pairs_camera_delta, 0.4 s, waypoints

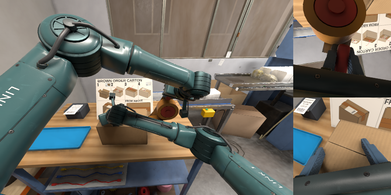R -198 99 525, -47 18 87, 82 -29 50, 80. L 105 -7 484, -21 14 97, -95 -28 -16, 22. Base. Head 8 30. Camera 507, 0 -87 -50

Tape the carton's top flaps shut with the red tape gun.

R: position x=+2 y=+8 z=+6 rotation rx=-1.1 ry=+0.7 rz=-0.6 | L: position x=-7 y=-31 z=-18 rotation rx=+0.0 ry=+1.0 rz=-1.8 grip=-22 | base forward=+0 left=+0 turn_left=+0.0 | head pan=-0.1 tilt=+0.0
